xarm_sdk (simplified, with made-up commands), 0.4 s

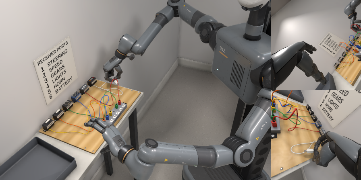R 545 -388 41, -3 8 -100, 99 -11 -4, 0, tips 17 38 108, 24 51 109, 6 44 67, -13 41 60. L 741 67 151, 54 -68 -50, -3 58 -82, 96, tips 17 13 122, 29 -106 123, 6 -107 125, -18 -107 121. Camera 842 789 929, -26 -74 -62, -93 37 -5
right.set_servo_cartesian([545.0, -388.0, 40.6, -177.9, -4.5, 83.3])
right.set_gripper_position(0)
right.move_thumb(17.3, 37.6, 107.6)
right.move_index(24.3, 51.3, 108.9)
right.move_middle(5.6, 43.9, 67.4)
right.move_ring(-13.3, 41.2, 59.8)
left.set_servo_cartesian([741.1, 66.9, 150.9, -121.5, 16.7, -151.7])
left.set_gripper_position(850)
left.move_thumb(16.9, 12.7, 121.9)
left.move_index(29.1, -106.0, 123.5)
left.move_middle(5.6, -106.9, 124.6)
left.move_ring(-18.0, -107.0, 121.0)

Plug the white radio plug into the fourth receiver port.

right.set_servo_cartesian([543.1, -382.1, 71.8, -181.7, 3.8, 82.8])
right.move_thumb(17.6, 41.1, 105.8)
right.move_index(24.3, 48.1, 106.9)
right.move_middle(5.6, 43.9, 67.2)
right.move_ring(-13.4, 41.2, 59.9)
left.set_servo_cartesian([741.1, 66.8, 150.9, -121.5, 16.7, -151.7])
